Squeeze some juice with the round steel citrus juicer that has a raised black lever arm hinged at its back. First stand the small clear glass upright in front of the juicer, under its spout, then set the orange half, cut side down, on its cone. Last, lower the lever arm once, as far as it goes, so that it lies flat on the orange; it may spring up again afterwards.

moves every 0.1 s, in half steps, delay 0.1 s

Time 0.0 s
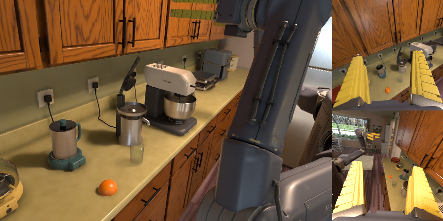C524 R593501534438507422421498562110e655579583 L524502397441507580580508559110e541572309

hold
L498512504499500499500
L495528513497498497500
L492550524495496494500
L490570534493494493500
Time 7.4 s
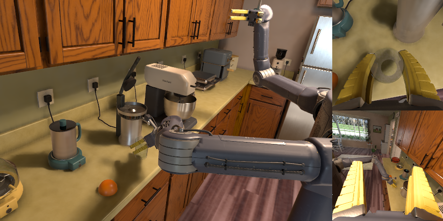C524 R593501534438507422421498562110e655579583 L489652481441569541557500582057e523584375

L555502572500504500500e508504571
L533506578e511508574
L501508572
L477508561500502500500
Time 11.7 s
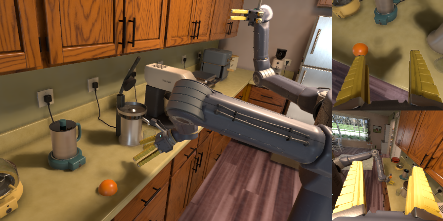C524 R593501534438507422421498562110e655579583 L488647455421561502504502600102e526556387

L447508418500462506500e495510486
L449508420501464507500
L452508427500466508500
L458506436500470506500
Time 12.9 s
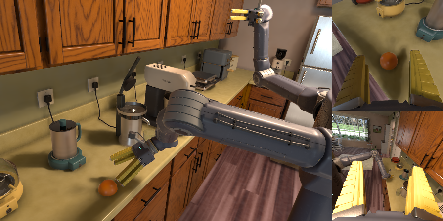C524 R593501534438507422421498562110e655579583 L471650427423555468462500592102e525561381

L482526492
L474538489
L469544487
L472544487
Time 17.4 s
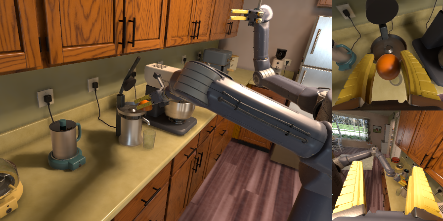C524 R593501534438507422421498562110e655579583 L487608507435554553564500577064e531546395

L500500500
hold
hold
hold
L484504512
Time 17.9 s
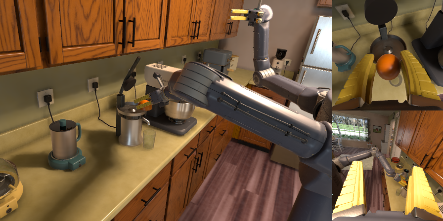C524 R593501534438507422421498562110e655579583 L487608507435554554564500577064e530546395

L468508527
L453512540
L444512545
L446514544e508532550
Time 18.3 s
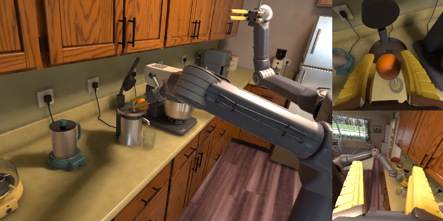C524 R593501534438507422421498562110e655579583 L480610513436555553564500577064e531550400

L454518539
L469518525
L484522512
L494520505
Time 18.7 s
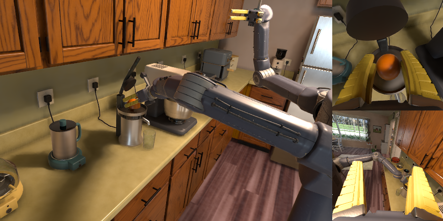C524 R593501534438507422421498562110e655579583 L471614521436555553564500577064e532558410

L498520504
L499512501
hold
hold
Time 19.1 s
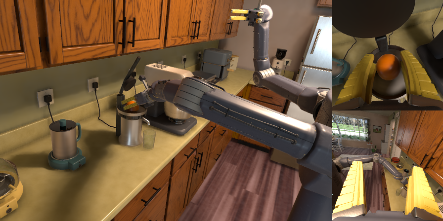C524 R593501534438507422421498562110e655579583 L470617522435554554564500577064e532561411

hold
L500506500500500500521
hold
hold
hold
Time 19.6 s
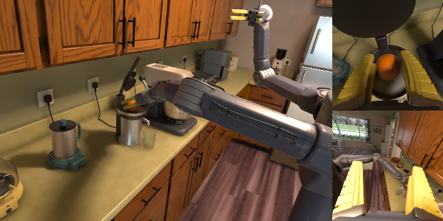C524 R593501534438507422421498562110e655579583 L470617522435554554564500577069e532561411

hold
hold
hold
hold
L509484492
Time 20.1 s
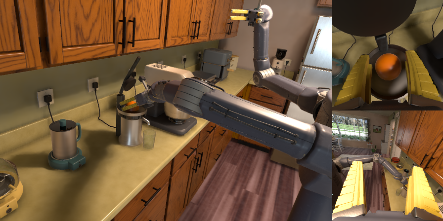C524 R593501534438507422421498562110e655579583 L469618522435554554564500577086e532561411

L519470483
L532460473499498499500
L543458464497494497500e502442466
L553452454497492497500e506430462
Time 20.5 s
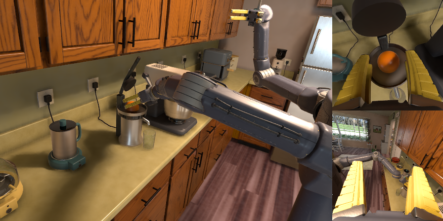C524 R593501534438507422421498562110e655579583 L475611517435555553563500578086e531556406

L560446450497490494474e510426461
L557434456496488493500e520422471
L548422470495488494500e528422486
L535410485495488494500e534424499
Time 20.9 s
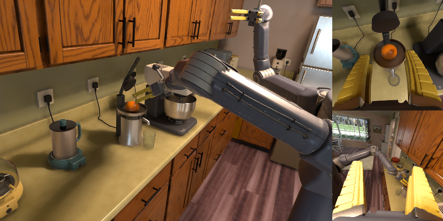C524 R593501534438507422421498562110e655580583 L487598508433558547557499582081e534540399

L524402497496488493500
L515400508496488493500
L508400515495488494500
L498400518495488494500
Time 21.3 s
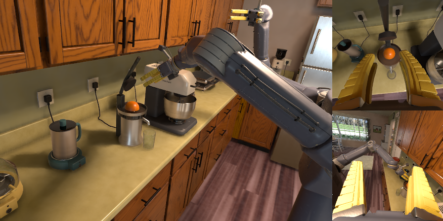C524 R593501534438507422421498562110e655579583 L492577508432562539549499587061e541525399

L488404519497488494500
L478416520497488494500
L472432520497490497500
L475452517499494499500
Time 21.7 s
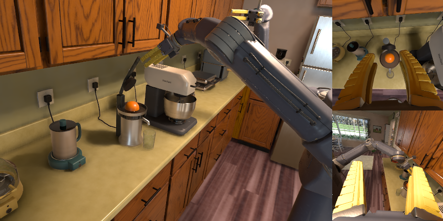C524 R593501534438507422421498562110e655579583 L488555512432567531541500591061e550518411

L480470510500496500500
L488486505
hold
hold
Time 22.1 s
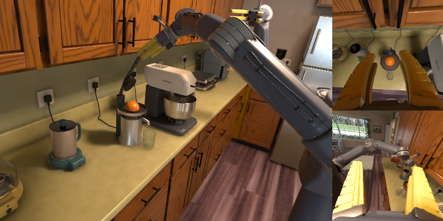C524 R593501534438507422421498562110e655579583 L485551514432567529539500592061e552519414

hold
L490510504500500500489
L478520509
L468532515
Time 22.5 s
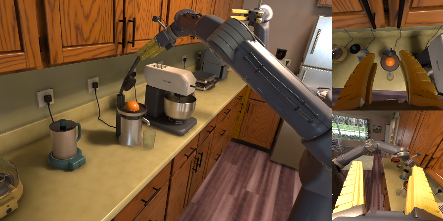C524 R593501534438507422421498562110e655579583 L484553514432567529539500592061e551519415

L464536517
L465536515
L468530513
L477522510
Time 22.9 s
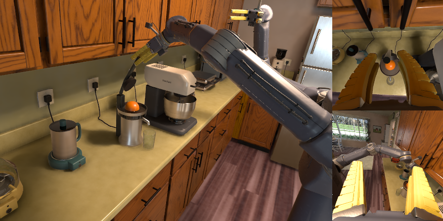C524 R593501534438507422421498562110e655579583 L476560518432567529539500592051e549527420

L485516508
L491508502
L496502501
hold
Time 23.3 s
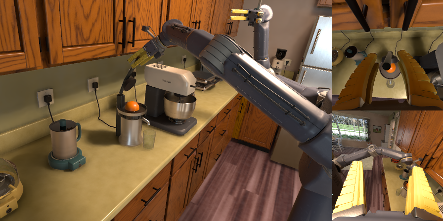C524 R593501534438507422421498562110e655579583 L473563519432567529539500592051e549531423

L500500500500500500460
L500500500500500500460
L500500500500500500460
hold
L500500500500500500461
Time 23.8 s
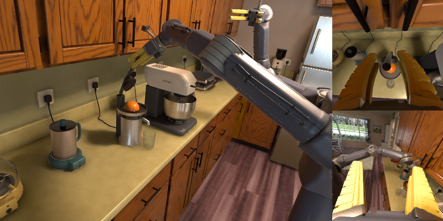C524 R593501534438507422421498562110e655579583 L473563519432567530539500592049e549531423

hold
hold
hold
hold
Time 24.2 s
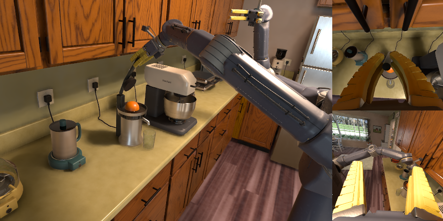C524 R593501534438507422421498562110e655579583 L473563519432567530539500592011e549531423

hold
L515510492499500499489
L531524483
L547544474499500499500
L558572469497500494500
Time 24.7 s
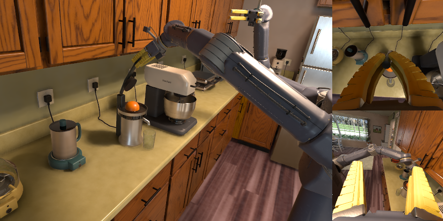C524 R593501534438507422421498562110e655579583 L477565516431567530539500592005e547527417

L558590469496500493500
L557598470
L548606473500500503500
L538610479505500512500e486516488
